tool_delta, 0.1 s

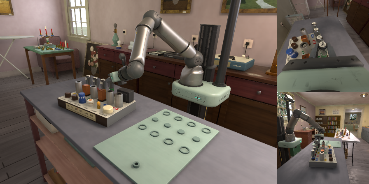R -141 309 937, -59 44 68, 75 0 66, 29. Base. Camera 460, 1 37 93, 100 -2 0

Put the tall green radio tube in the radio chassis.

R491500504500500500471 B500500500
